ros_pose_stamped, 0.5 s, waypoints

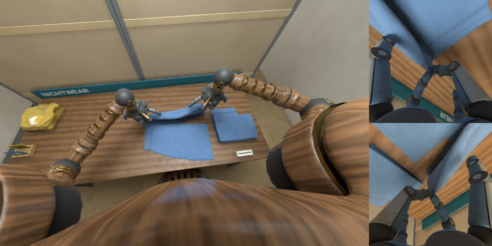R 546 -241 210, 23 0 -97, 97 0 23, 0, tips 0 -8 175, 120 0 176, 0 11 175, -115 0 177. L 559 202 142, 22 0 -98, -98 0 -22, 0, tips 0 13 175, 115 0 177, 0 -6 173, -116 0 177. Base. Camera 98 -11 871, 44 -7 -89, -16 -99 0
right_pose: {position: {x: 0.5462, y: -0.2407, z: 0.2101}, orientation: {x: 0.703, y: 0.701, z: 0.083, w: 0.081}}
right_gripper: {position: 0.0000}
right_thumb: {thumb_x: 0.0000, thumb_y: -0.0083, thumb_z: 0.1749}
right_index: {index_x: 0.1196, index_y: 0.0000, index_z: 0.1760}
right_middle: {middle_x: 0.0004, middle_y: 0.0108, middle_z: 0.1751}
right_ring: {ring_x: -0.1152, ring_y: 0.0002, ring_z: 0.1770}
left_pose: {position: {x: 0.5588, y: 0.2016, z: 0.1416}, orientation: {x: -0.701, y: 0.704, z: -0.079, w: 0.078}}
left_gripper: {position: 0.0000}
left_thumb: {thumb_x: 0.0000, thumb_y: 0.0130, thumb_z: 0.1751}
left_index: {index_x: 0.1154, index_y: 0.0002, index_z: 0.1771}
left_middle: {middle_x: -0.0001, middle_y: -0.0063, middle_z: 0.1730}
left_ring: {ring_x: -0.1156, ring_y: 0.0000, ring_z: 0.1769}
base: {forward: 0.0000, left: 0.0000, turn_left: 0.000}

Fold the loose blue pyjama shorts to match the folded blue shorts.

right_pose: {position: {x: 0.5330, y: -0.2408, z: 0.2173}, orientation: {x: 0.703, y: 0.701, z: 0.087, w: 0.086}}
right_thumb: {thumb_x: 0.0000, thumb_y: 0.0116, thumb_z: 0.1600}
right_index: {index_x: 0.1194, index_y: 0.0000, index_z: 0.1762}
right_middle: {middle_x: 0.0004, middle_y: -0.0204, middle_z: 0.1502}
right_ring: {ring_x: -0.1156, ring_y: 0.0002, ring_z: 0.1771}
left_pose: {position: {x: 0.5508, y: 0.2024, z: 0.1476}, orientation: {x: -0.701, y: 0.704, z: -0.085, w: 0.083}}
left_thumb: {thumb_x: 0.0000, thumb_y: -0.0071, thumb_z: 0.1610}
left_index: {index_x: 0.1155, index_y: 0.0002, index_z: 0.1770}
left_middle: {middle_x: -0.0001, middle_y: 0.0205, middle_z: 0.1516}
left_ring: {ring_x: -0.1152, ring_y: 0.0000, ring_z: 0.1770}
base: {forward: 0.0000, left: -0.0001, turn_left: 0.000}
